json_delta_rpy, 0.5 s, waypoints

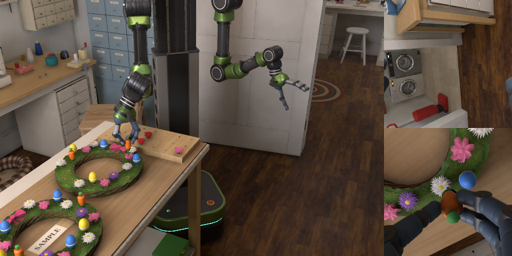R 596 -381 1029, -1 -1 -100, -34 94 0, 15, tips 0 -15 145, 12 17 146, -12 18 147. L 459 438 1048, 71 41 -56, -49 -28 -83, 126, tips 0 75 145, 12 -74 147, -12 -74 147. Base. Camera 1951 -511 1795, -85 25 -47, 28 96 0

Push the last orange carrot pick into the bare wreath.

{"right": {"position": {"x": 66.7, "y": -17.5, "z": -25.5}, "rotation": {"roll": -0.1, "pitch": -0.6, "yaw": 0.0}, "grip": 0.01, "thumb": {"thumb_x": 0.0, "thumb_y": 11.3, "thumb_z": -4.6}, "index": {"index_x": 0.0, "index_y": -9.4, "index_z": -3.5}, "middle": {"middle_x": 0.0, "middle_y": -10.4, "middle_z": -3.5}}}
